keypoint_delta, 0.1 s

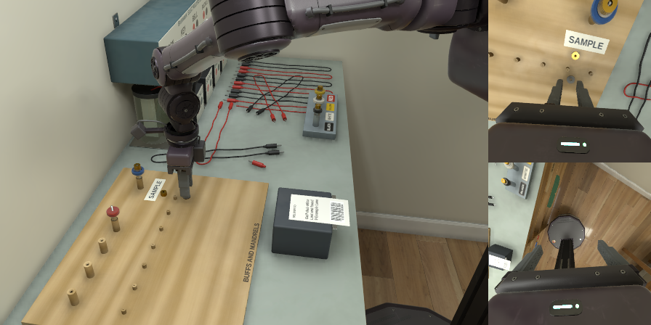R 484 312 971, 0 100 0, 93 0 36, 110. L -121 593 748, 0 100 0, 5 0 100, 27. Base. Camera 635, 1 58 82, 100 -1 0

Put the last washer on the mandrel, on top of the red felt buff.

R500500500500500501500500501 L500502501 B500500500
